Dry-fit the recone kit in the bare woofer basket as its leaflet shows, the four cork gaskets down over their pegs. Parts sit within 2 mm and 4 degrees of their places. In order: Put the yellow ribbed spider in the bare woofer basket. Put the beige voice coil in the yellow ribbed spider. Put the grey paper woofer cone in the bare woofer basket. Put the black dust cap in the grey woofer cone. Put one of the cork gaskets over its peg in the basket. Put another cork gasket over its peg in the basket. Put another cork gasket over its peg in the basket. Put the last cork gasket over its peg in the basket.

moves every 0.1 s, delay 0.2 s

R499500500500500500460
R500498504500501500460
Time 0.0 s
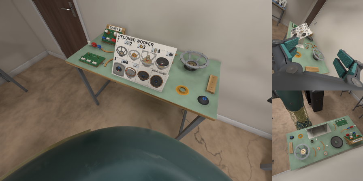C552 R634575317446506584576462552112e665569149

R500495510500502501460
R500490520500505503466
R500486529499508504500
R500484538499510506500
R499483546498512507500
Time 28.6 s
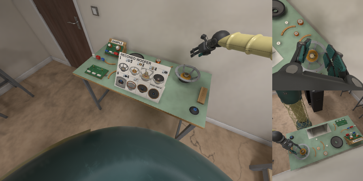C552 R616626440494581559600500510051e644543295

B504500507
B513500521
R498501503 B523501537
B530501551
R497503505 B536502559
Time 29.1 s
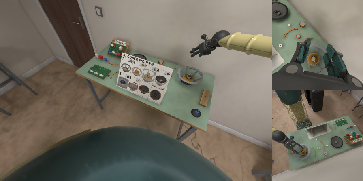C552 R616624440494580559600500510051e644543296

B539502564
B539502563
B535502558
B529501548
B521501533
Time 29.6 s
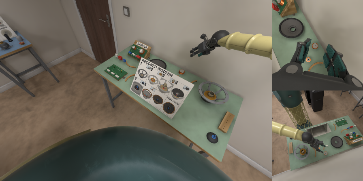C552 R615626440494581558600500510051e643543295

R500496496 B511500517
R501497496
R502497496
hold
hold
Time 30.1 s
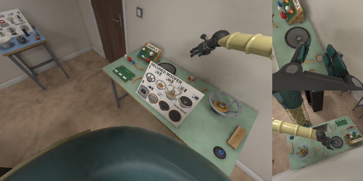C552 R616625440495581559600500509051e644543295

hold
hold
hold
hold
hold
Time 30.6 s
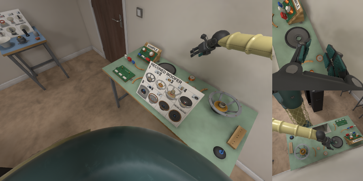C552 R616625440495581559600500509051e644543295

R497496502
R494493503501499500500
R488498507502499500500
R482507511502499500500
R475517516502498500500
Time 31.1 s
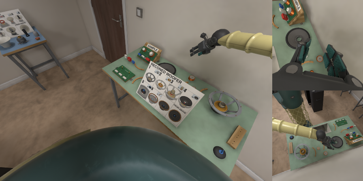C552 R614624442494580560599500510051e643543296

R471524519502498500500
R468529520502498500500
R467532520503498501500
R466533520503498501500
R466534520503498500500
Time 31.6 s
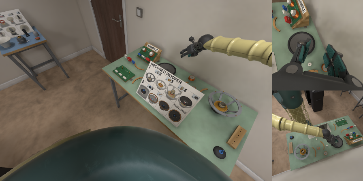C552 R598637452491578562599500514051e633552307

R469535520503498500500
R471537518
R475540515502499500500
R480541512503499500500
R487538508502499500500
